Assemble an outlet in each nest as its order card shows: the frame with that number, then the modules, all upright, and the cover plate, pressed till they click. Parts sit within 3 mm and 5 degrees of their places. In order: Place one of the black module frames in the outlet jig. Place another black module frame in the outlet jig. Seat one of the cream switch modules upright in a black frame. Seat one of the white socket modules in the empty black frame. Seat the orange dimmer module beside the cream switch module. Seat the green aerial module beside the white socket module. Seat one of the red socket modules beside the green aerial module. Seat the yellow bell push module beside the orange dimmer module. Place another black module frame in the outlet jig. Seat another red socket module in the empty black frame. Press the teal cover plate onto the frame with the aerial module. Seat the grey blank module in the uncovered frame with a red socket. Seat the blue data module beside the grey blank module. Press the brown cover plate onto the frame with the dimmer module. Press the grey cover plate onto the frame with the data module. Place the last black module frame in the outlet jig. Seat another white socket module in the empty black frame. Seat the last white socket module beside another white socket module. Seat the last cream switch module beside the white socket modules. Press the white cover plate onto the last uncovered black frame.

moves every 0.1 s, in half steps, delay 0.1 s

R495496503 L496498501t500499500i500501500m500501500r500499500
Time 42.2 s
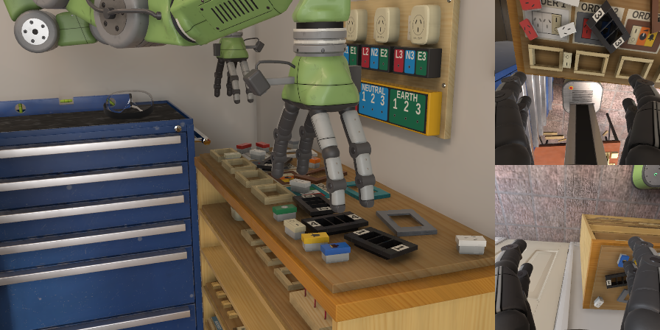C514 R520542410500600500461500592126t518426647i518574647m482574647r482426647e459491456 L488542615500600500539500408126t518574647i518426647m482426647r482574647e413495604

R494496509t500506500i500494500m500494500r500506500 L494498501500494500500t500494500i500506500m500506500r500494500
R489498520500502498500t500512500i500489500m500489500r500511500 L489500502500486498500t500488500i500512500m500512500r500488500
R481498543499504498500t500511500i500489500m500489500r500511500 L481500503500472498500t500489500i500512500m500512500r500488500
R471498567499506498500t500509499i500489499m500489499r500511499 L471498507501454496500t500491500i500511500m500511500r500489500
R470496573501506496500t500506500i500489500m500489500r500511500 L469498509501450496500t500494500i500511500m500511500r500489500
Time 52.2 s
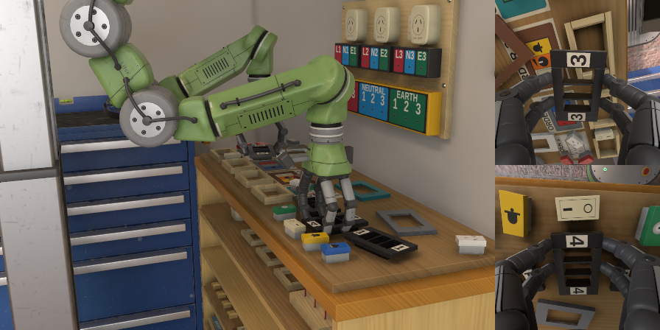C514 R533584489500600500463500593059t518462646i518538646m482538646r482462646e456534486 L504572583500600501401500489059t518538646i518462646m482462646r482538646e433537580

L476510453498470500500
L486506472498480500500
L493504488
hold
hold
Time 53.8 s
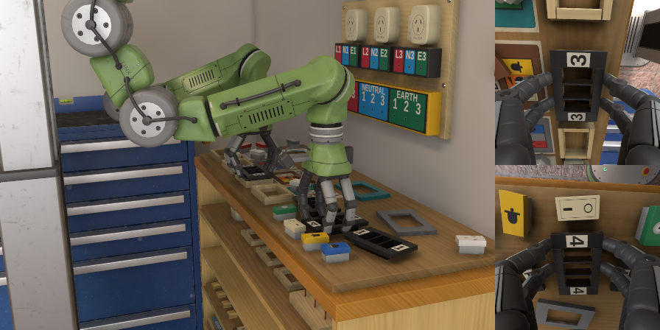C514 R533585489500600500463500593059t518462646i518538646m482538646r482462646e456534486 L500582574500600500405500470059t518538646i518462646m482462646r482538646e426539579

Lt500501500i500499500m500499500r500501500
Lt500502500i500498500m500498500r500502500
Lt500502500i500498500m500498500r500502500
Lt500505500i500495500m500495500r500505500
Lt500504500i500496500m500496500r500504500
hold
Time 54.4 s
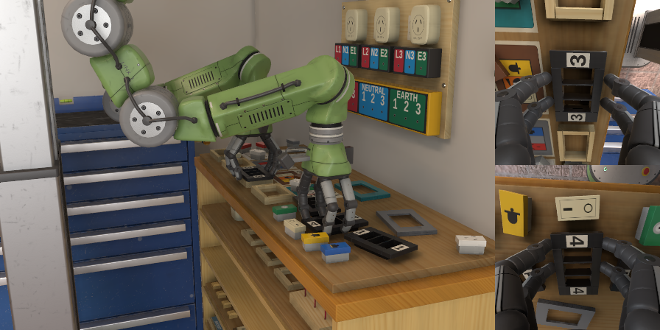C514 R533585489500600500463500593059t518462646i518538646m482538646r482462646e456534486 L500583573500600500405500470068t518542646i518458647m482458647r482542647e425539579

hold
R498492501 L498492501
R498482501 L498484501
R498466500 L498468501
R498450500 L498456501500502500500t500499500i500501500m500501500r500499500
R497446505500504500500 L495456511500510500500t500493500i500507500m500507500r500493500
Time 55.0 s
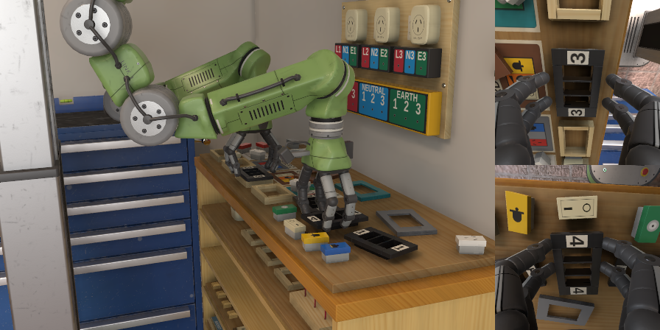C514 R533581489500600500463500593059t518462646i518538646m482538646r482462646e457533486 L500580574501600499405500470072t518544646i518456646m482456646r482544647e426539579

R492450515500510500500 L490468524501522502500t500488500i500512500m500512500r500488500
R484464531500524500500 L486484542502538500500t500488500i500512500m500512500r500488500
R477482552500542500500 L479494559500554500500t500488500i500512500m500512500r500488500
R466494578502564500500 L476498574500570500500t500488500i500512500m500512500r500488500
R457498601502580500500 L473500586500580500500t500498500i500503500m500503500r500497500
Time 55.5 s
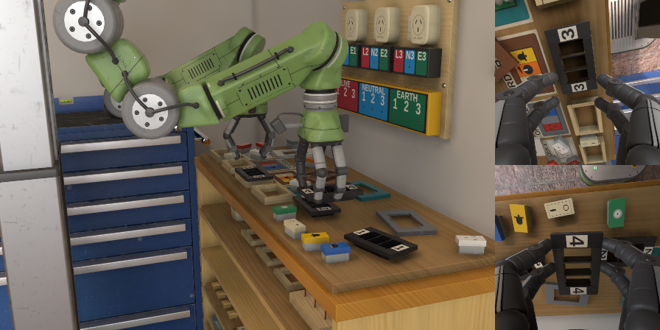C514 R530571495500600500480501598059t518462646i518537646m482538646r482462646e456531486 L498572582500600500400500497046t518531647i518468647m482468647r482531647e425536580

R452498614500592500500 L471500592502586500500t500495499i500508498m500508498r500492498
R448500621502598500500 L469500591502588500500t500497500i500503500m500503500r500497500
R448502621502600500500 L470500589502586500500t500498500i500503500m500503500r500497500
R449504617502598500500 L473500586502584500500i500498501m500498501r500501501
R454508604504586501500 L475500576502574500500t500499500i500501500m500501500r500499500
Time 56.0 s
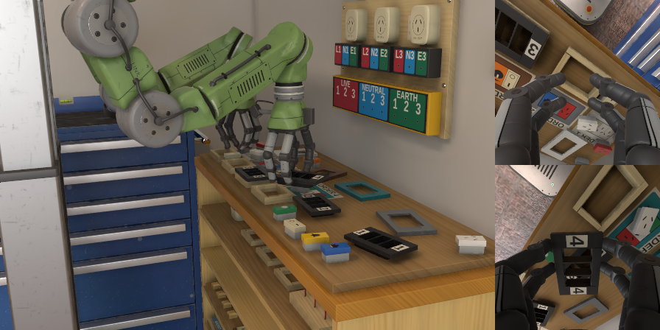C514 R518571525501600499560500580059t518462646i518537646m482538646r482462646e456535488 L490573606500600499426501568029t518522646i518477646m482477646r482523646e422533580

R462514588504572501500 L480500563502562500500t500495499i500506499m500506499r500494499
R472514563502552500500 L485500546502544499500t500498500i500502500m500502500r500498500
R482510539502532500500 L489498528502528499500t500497499i500504499m500504499r500495499
R489506518502516500500 L493498513502514500500t500502501i500499501m500499501r500502501
hold
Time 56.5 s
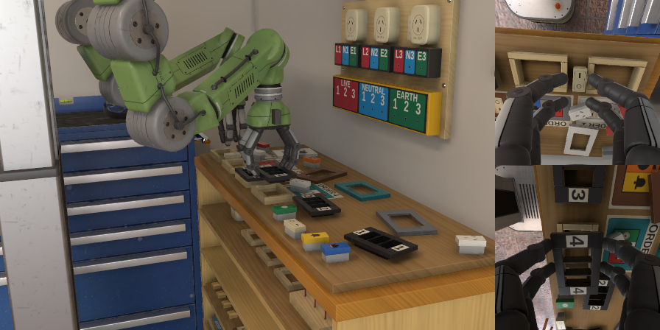C514 R509574546500600499594500533059t518462646i518537646m482538646r482462646e459538494 L486573622501600499468501595024t518520646i518480646m482480646r482520646e423531581

hold
R499498496502500500500 Lr500501500
R499498498
hold
hold
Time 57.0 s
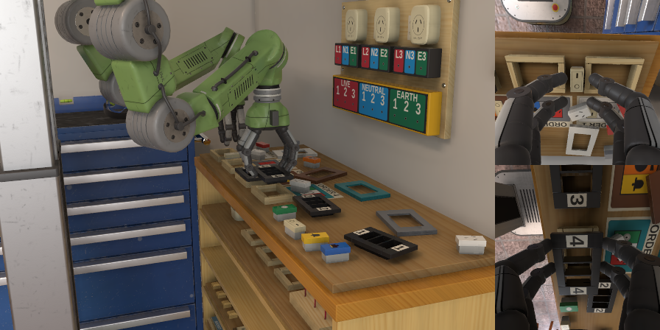C514 R508574547500600500595500530059t518462646i518537646m482538646r482462646e459538494 L486573622500600500470500595027t518522647i518479647m482479647r482521647e423531581

hold
R499498498
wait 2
R498506500 L499508498
R498516500 L500516498
R500520498 L500520498
R500520498 L500522498
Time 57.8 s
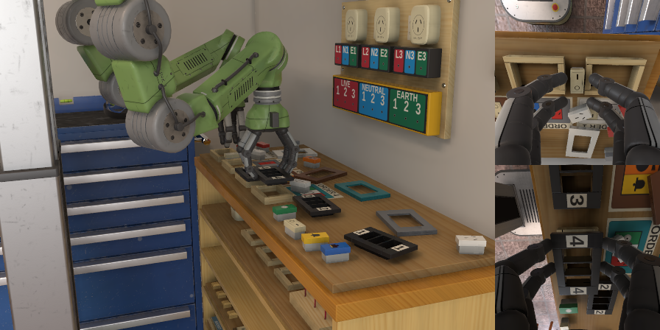C514 R508576547500600500595500531059t518462646i518537646m482538646r482462646e459539494 L486575622500600500470500595027t518522647i518479647m482479647r482521647e423531581

R500522500 L499522498
R498522500500500498500 L498522500
R498518500 L498518500
R497514497t500507500i500490499m500490499r500510499 L499516498t500497500i500503500m500503500r500497500
R499508498500500500500t500502500i500497500m500497500r500504500 L499510498t500494500i500506500m500506500r500495500
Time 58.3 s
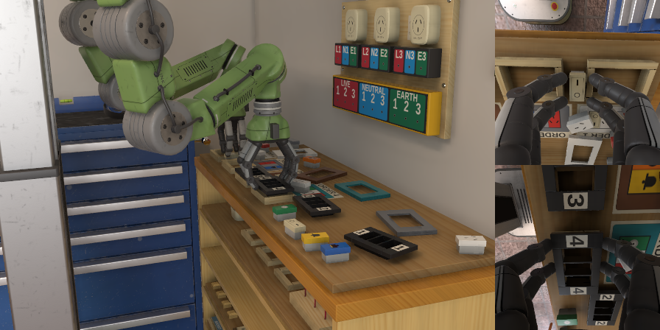C514 R509582547501600500595499531059t518462646i518537646m482538646r482462646e458539493 L486581622500600500470500595027t518522647i518479647m482479647r482521647e423533581

R499506498t500499500i500501500m500501500r500499500 L498504500
Rt500499500i500501500m500501500r500499500 Lt500500499i500506500m500506500r500495500
Rt500498500i500502500m500502500r500498500 L499504498t500497499i500503499m500503499r500498499
Rt500498500i500502500m500502500r500498500 Lt500493498i500508497m500508497r500493498
Rt500495500i500505500m500505500r500495500 Lt500490497i500510495m500511495r500489496
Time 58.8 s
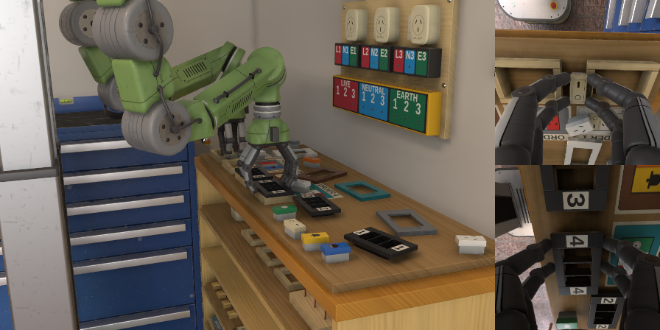C514 R509583547501600500595500530063t518460646i518540646m482540646r482460647e458540492 L486582622500600500470500595020t518520647i518484647m482483648r482518647e422533581

Rt500496500i500504500m500504500r500496500 Lt500490497i500511496m500512496r500487496
Lt500489496i500512495m500512495r500486495
L499502496m500512495
R498492500 L499496496
R498482500 L501486496
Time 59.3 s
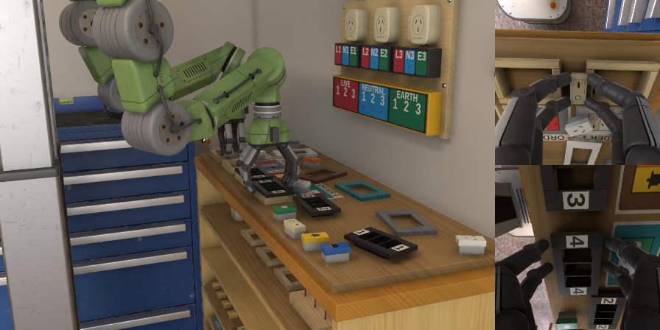C514 R509583547501600500595500531071t518456646i518544646m482544646r482456647e457540492 L486582622500600501470499595018t518519647i518485646m482484646r482518646e422534581

R501466496 L500464498
R501452494t500502500i500498500m500498500r500502500 L499448498
R510456486500496500500t500507500i500493500m500493500r500507500 L499446496500504500500
R523468473500490500500t500512500i500488500m500488500r500512500 L501450494500512500500
R542482453500482500500t500512500i500488500m500488500r500512500 L505466487498528500500
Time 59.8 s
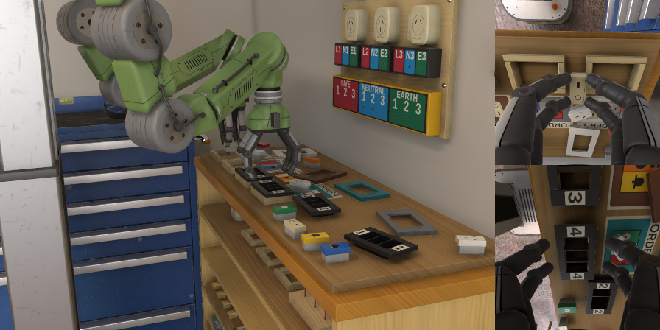C514 R510574546501600500595499532068t518458647i518542646m482542646r482458647e459539494 L486573622500600500471500596017t518518647i518484646m482484646r482518646e424531581

R561492435498474500500t500512500i500488500m500488500r500512500 L509484480499544498500
R576500416498468500500t500501500i500498500m500498500r500502500 L513496470499564496500
R587500406500464500500t500505499i500492499m500492499r500508499 L517498463499582496500
R592498401500462500500t500503500i500497500m500497500r500503500 L519498457499592494500
R593498399499460498500t500505500i500495500m500495500r500505500 L521498456500598492500
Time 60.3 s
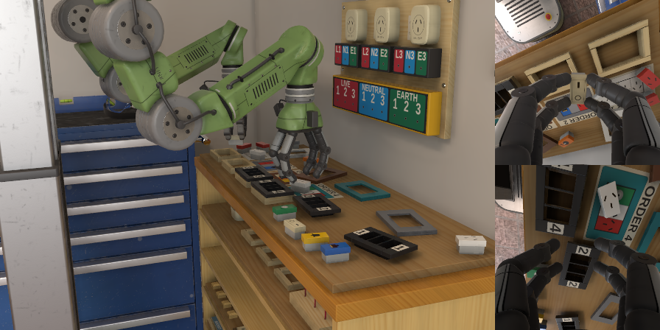C514 R527572527500600500584500554043t518470646i518529646m482529646r482471647e464537493 L489568616502600498519501598017t518518647i518484646m482484646r482518646e423528581

R593498397499460498500t500500501i500499500m500499500r500501500 L521500456500600492500
R595498400499462498500t500504499i500493499m500493499r500507499 L521498458502600492500
R595496400497462497500t500501500i500499500m500499500r500501500 L519498455502600490500
R595498400497460497500t500505499i500495499m500495499r500505499 L517498455503600488500
R595498400499460498500t500500501i500502501m500502501r500498501 L511500453505600489500
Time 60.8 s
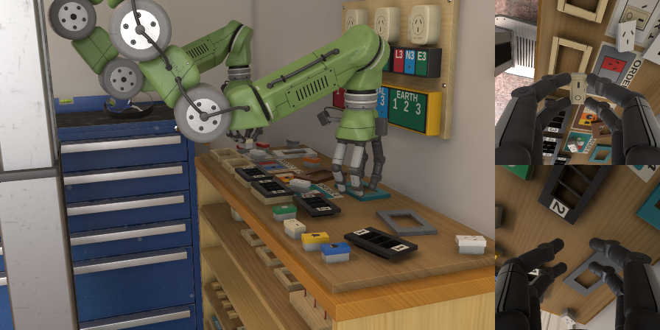C514 R553572500500600500560500580030t518476646i518522646m482522646r482478646e480533490 L496568604507600496590496544017t518518647i518484646m482484646r482518646e422526580

R595496400499460498500 L508500452507600489500
R592496401499462498500 L504498451507600489500
R589496404499462498500t500499500i500501500m500501500r500499500 L500498451505600487500
R578496418499468498500 L496502450507598487500
R564496433499474498500 L493504451507594487500
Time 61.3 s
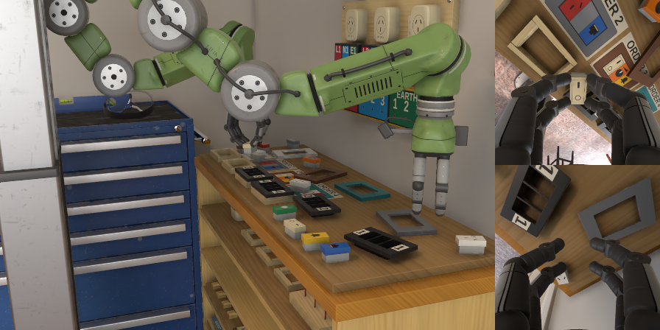C514 R578572473499600500528500596032t518476647i518524647m482524647r482476647e502521481 L498568591511599493587487453017t518518647i518484646m482484646r482518646e418524579

R544498453499480496500 L493508459507582487500
R527498474499488496500 L494514468507568489500
R513498491499494498500 L495514478504548493500
L497510487501530496500
L497504495500514498500
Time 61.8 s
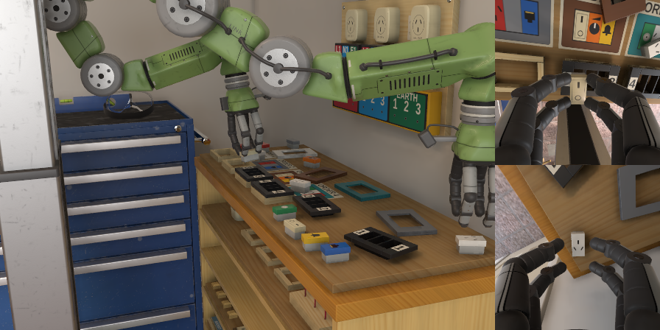C514 R589572462500600500512500599032t518476647i518524647m482524647r482476647e512512475 L497571580515598491535486408017t518518647i518484646m482484646r482518646e412524579

L498500500
hold
hold
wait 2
Li500512496r500485495
hold
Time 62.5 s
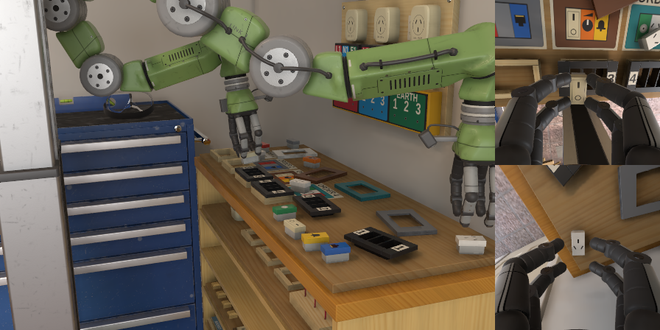C514 R589572462500600500512500599032t518476647i518524647m482524647r482476647e512512475 L497571580515598490530486406017t518518647i518484646m482484646r482518646e412524579

hold
R497506503e502514500 L497508503498500501500e506514499
R497516503 L499516504497500503500
R498522501 L501518502
R500520502 L502512500
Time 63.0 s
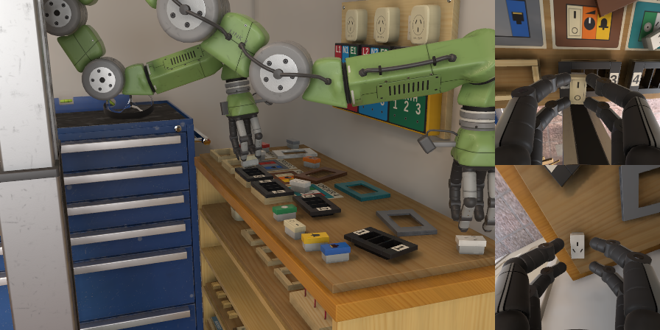C514 R589575462500600500512500599032t518476647i518524647m482524647r482476647e512515475 L498574580514598489530485406017t518518647i518484646m482483646r482517646e413526579

R496524501 L498512500
R496522501 L498506501
R498518501 L493504502
R498516501t500503500i500497500m500497500r500503500 L491502504501500502500
R498510501500498500500t500505500i500495500m500495500r500505500 L496502501508500510500
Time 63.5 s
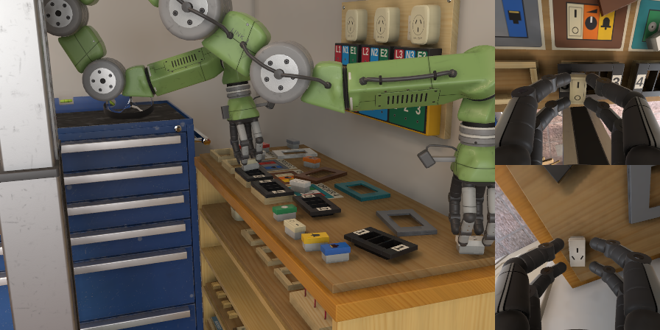C514 R589581462500600500512500599032t518476647i518524647m482524647r482476647e512515475 L497576580513599489530485406017t518518647i518484646m482483646r482517646e413526579

R498504501t500505500r500505500 L502502499514500520500
Rt500505500i500495500m500495500r500505500 L505504497515500524500
Rt500505500i500495500m500495500r500505500 L507504496512500519500
Rt500505500i500495500m500495500r500505500
Rt500502499i500497499m500497499r500503499 L498500500500500500500t500493498i500510497m500510497r500489496
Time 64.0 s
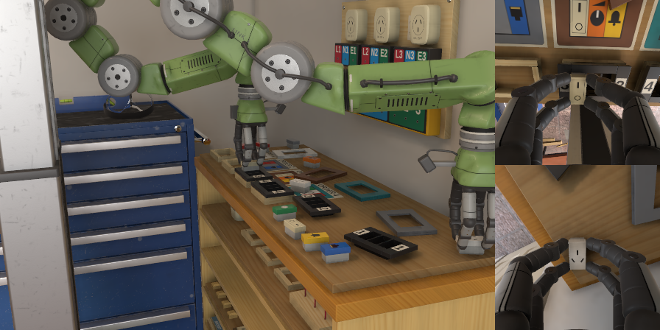C514 R589583462500600500511500599020t518482647i518518647m482518647r482482647e513515475 L499577579497600499531500405017t518517646i518484647m482483646r482517646e423524580

Rt500505497i500492497m500493497r500508497 Lt500498499i500503499m500504499r500496499
Rt500509496i500487495m500488495r500513495 L498500501t500501500i500499500m500499500r500501500
Ri500487495m500487495r500513495 Lt500501500i500499500r500501500
Rt500509497 Lt500502500i500498500m500498500r500502500
Ri500487495 Lt500502500i500498500m500498500r500502500
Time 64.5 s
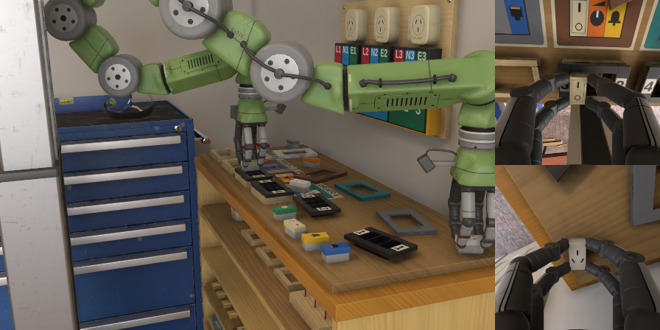C514 R589582462500600500511500599018t518483646i518517646m482517646r482483646e513515475 L499577579498600499531499405021t518519647i518482647m482482647r482519647e423524580

Lt500502500i500498500m500498500r500503500
Li500497500m500498500r500502500
hold
hold
hold
L498488501
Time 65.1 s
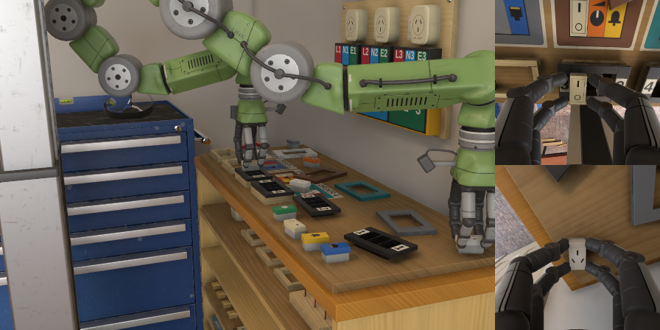C514 R589582462500600500511500599017t518483646i518517646m482517646r482483646e513515475 L499577579498600499531499405027t518521647i518479647m482479647r482521647e423524580

L500476502500500498500t500497500i500504500m500503500r500497500
L501480502t500495500i500506500m500506500r500495500
L503490503t500495500r500495500
L505496503t500495500i500506500m500506500r500495500
L507498504500502498500t500495500i500506500m500506500r500495500
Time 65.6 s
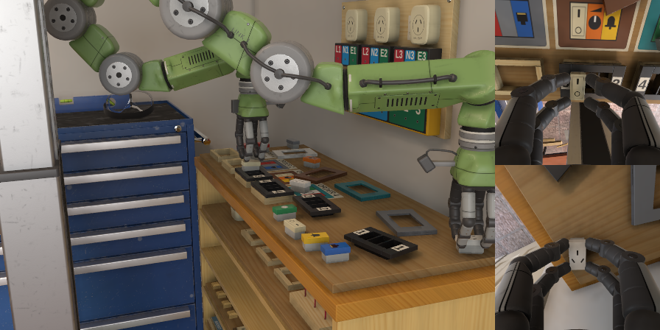C514 R589582462500600500511500599017t518483646i518517646m482517646r482483646e513515475 L500573580499600499531499405017t518516647i518484647m482484647r482517647e424523580

L507498504t500495500i500506500m500506500r500495500
L507498504t500495500i500506500m500506500r500495500
L507498504500500498500t500495500i500506500m500506500r500495500
L505500503t500495500i500506500m500506500r500495500
L501502502t500495500r500495500
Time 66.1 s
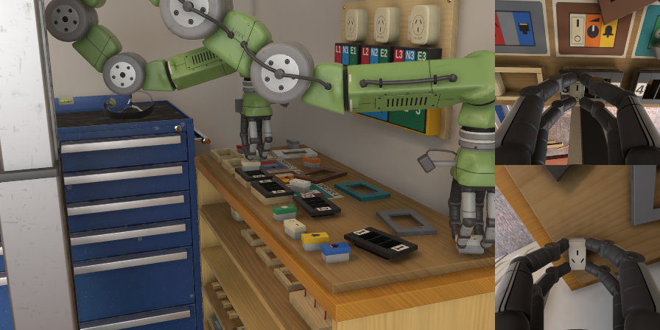C514 R589582462500600500511500599017t518483646i518517646m482517646r482483646e513515475 L502573580500600499530499405001t518509647i518492647m482492647r482510647e426523580

L500504502t500498499i500502499m500502499
L500508502t500495498i500508497m500507497r500493497
L498514501
L496520501
L494528501
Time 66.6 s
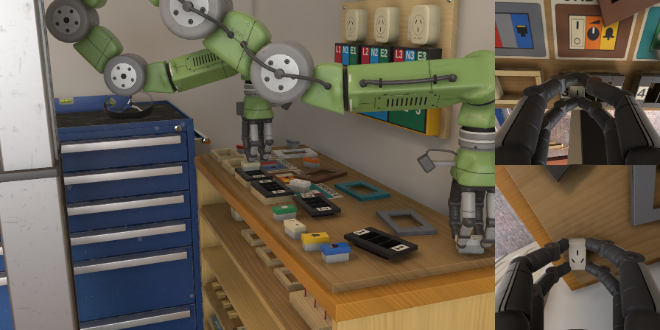C514 R589582462500600500511500599017t518483646i518517646m482517646r482483646e513515475 L503575580500600499530499405000t518507647i518494647m482495646r482507647e426524580

L494530501i500507497m500506498
L492536500t500496498r500495498
L492534500502500500500i500506497m500506498
L489536502m500506499
L489536502
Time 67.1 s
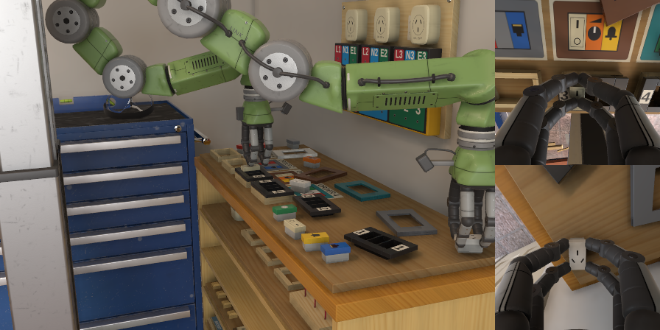C514 R588582462500600500511500599017t518483646i518517646m482517646r482483646e513514475 L503578580501600500530500405000t518507647i518495647m482495645r482507645e426525580

Lt500497498m500506500
hold
hold
R500490502 L493508502i500505498m500505500r500496500
R500478502 L497486503t500502500i500499499m500499501r500501501
R500460502 L503478505500492498500t500512500i500488500m500487501r500511501
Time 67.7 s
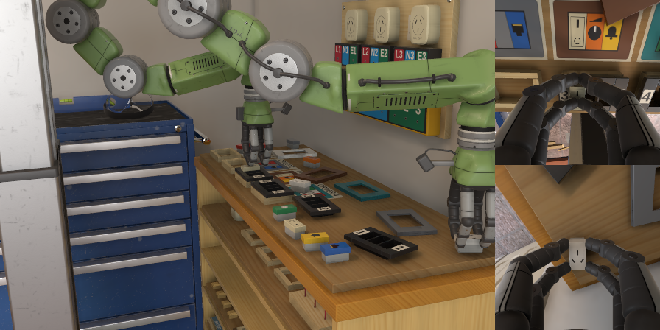C514 R588582462500600500511500599017t518483646i518517646m482517646r482483646e513515475 L503578580499600500530500405000t518507646i518495647m482495645r482507645e427525580

R495444503 L510474509501482496500t500517500i500481500m500481501r500517501
R481440512500498498500 L517478514500466498500i500482501m500482501
R467448527499496498500 L528484521500448500500t500508500
R452468546498494500500 L541492533500428500500i500495500m500495500
R439486565498490500500 L552496540500416498500m500499500
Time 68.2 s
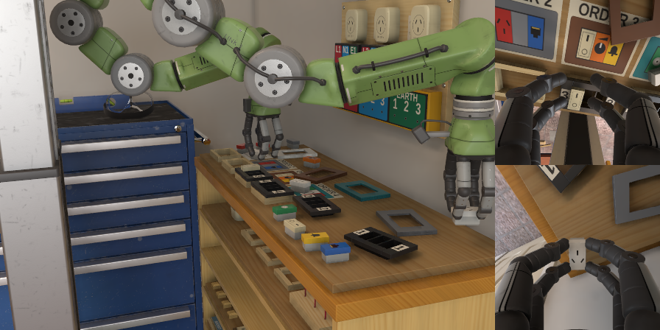C514 R586569465502600500510500599017t518483646i518517646m482517646r482483646e509517477 L507573583500600500553500415031t518524646i518477647m482477647r482524647e431524580

R422498582497488497500 L558498541500410498500
R407500593497486497500 L560498541500406500500t500499501i500501500m500501500r500499500
R400500597497486497500 L557498543500404500500t500499501
R400500597497486497500 L556498542500404498500t500499500
R400502599497484497500 L554498540500406498500
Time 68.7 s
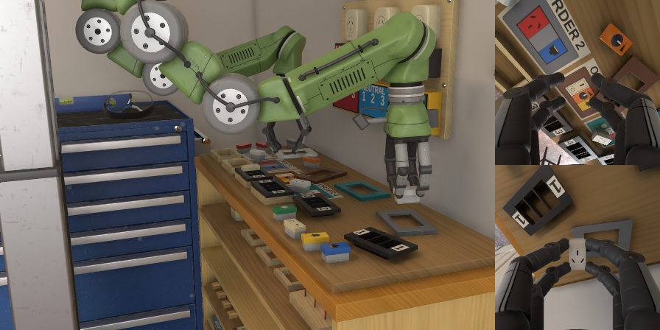C514 R565567486506600497499503600017t518483646i518517646m482517646r482483646e488530486 L523572594499600500598501483033t518524647i518476647m482476647r482524647e448524584

R400502599496484499500 L555498538500410498500
R400502597496486499500 L548498532500422498500
R402504597497486497500 L539498526502438499500
R400504597495484497500 L524500518502456499500
R400502597494484499500 L512498509500474498500
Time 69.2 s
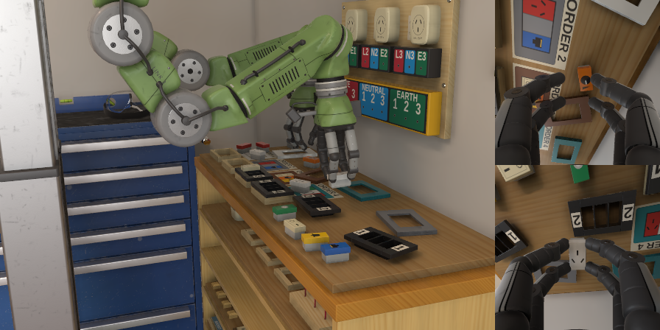C514 R539568512511599494486508599017t518483646i518517646m482517646r482483646e466535491 L537572604499600500583501555032t518524647i518476647m482476647r482524647e462522588

R401504595496486499500e460490496 L503498503500488498500e505502503
R406510590497486497500
R419518577497488497500
R435522562498490500500
R456518545500492502500
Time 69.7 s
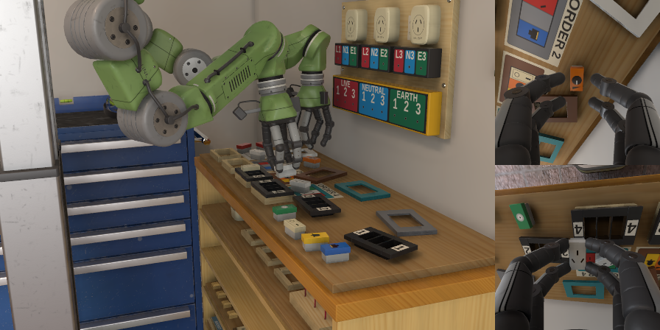C514 R515569536515598490474514596017t518483646i518517646m482517646r482483646e456535490 L539572605500600500576500565032t518524647i518476647m482476647r482524647e464522589

R473512526
R485506511500498500500
hold
R498500500
hold
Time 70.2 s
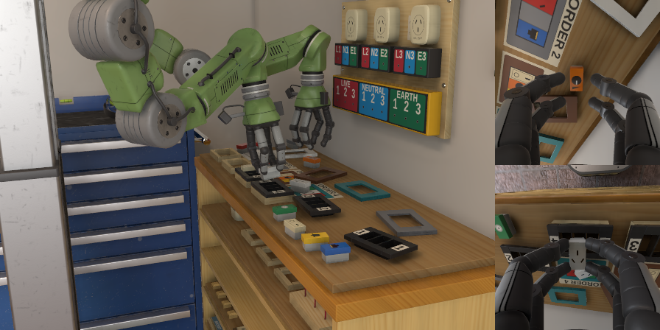C514 R509572543516598490471515594017t518483646i518517646m482517646r482483646e455536491 L539572605500600500576500565032t518524647i518476647m482476647r482524647e464522589

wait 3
R499500498 L499498498
hold
R499500498
hold
hold
R500508500 L498508500
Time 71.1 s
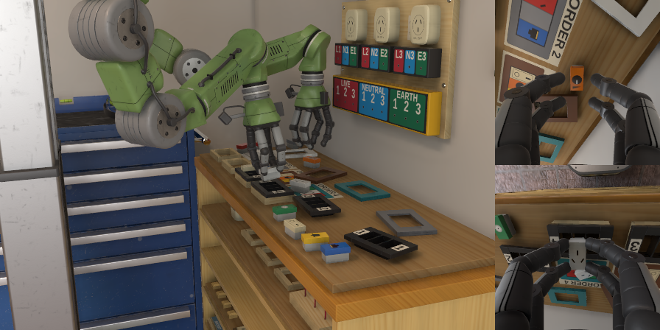C514 R509572543516598490471514594017t518483646i518517646m482517646r482483646e455536491 L539572605500600500576500565032t518524647i518476647m482476647r482524647e464522589

R502516500502498499500 L498518500
R502518499 L498522500
R500514498 L498522500
R500510498 L497524497
R499506498 L496522499500498500500
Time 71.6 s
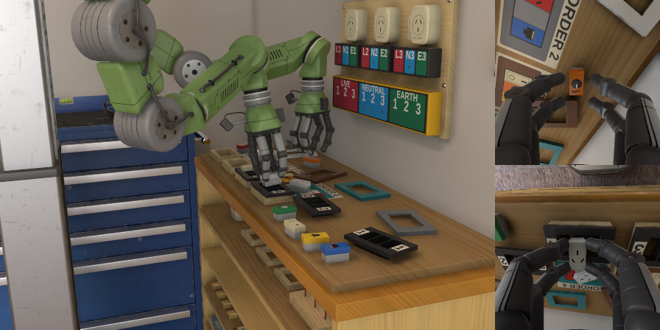C514 R510576543516598491470514594017t518483646i518517646m482517646r482483646e455537490 L539577605500600500576500565032t518524647i518476647m482476647r482524647e464523589

R494502501 L498518500
R491500502 L498516500t500497500i500504500m500503500r500496500
R498500500508500510500 L498510500t500495500i500506500m500506500r500494500
R503502497514500520500 L498506500t500495500
R505502495515500522500 Lt500495500i500506500m500506500r500494500
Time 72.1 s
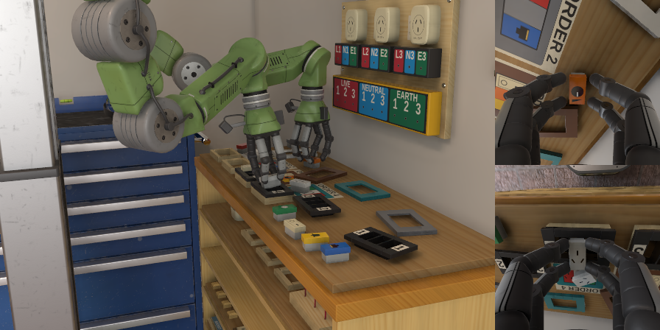C514 R509577543513599493469511595017t518483646i518517646m482517646r482483646e454538490 L539582605500600500575500566027t518521647i518479647m482478647r482521647e463525589

R506502493514500520500 Lt500495500i500506500m500506500r500494500
R503502497 L498498500t500498500i500501500m500501500r500497500
R500502498500500500500t500506498i500490497m500490497r500510497 Lt500497499i500506498m500506498r500494498
R500502500497500497500t500502499i500497499m500497499r500503499 Lt500494497i500511495m500511495r500489495
Rt500499500i500501500m500501500r500499500 Lt500491496i500515494m500515494r500486494
